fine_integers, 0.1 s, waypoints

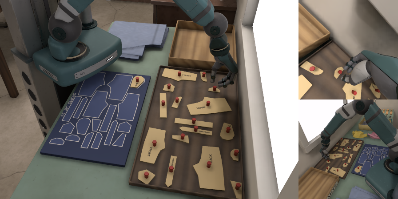R 522 302 60, -28 -17 -95, 80 50 -32, 15, tips 15 32 125, 24 62 125, 6 63 125. Base. Camera 904 -491 738, -50 55 -67, 74 67 0
52171,30185,5991,-14372,-25775,4296,1506,1525,3224,12466,2358,6178,12525,628,6282,12510,0,0,0

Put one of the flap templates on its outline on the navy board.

51499,30925,3991,-14352,-25772,4272,1578,1536,3171,12479,2365,6199,12531,626,6313,12526,1,0,0
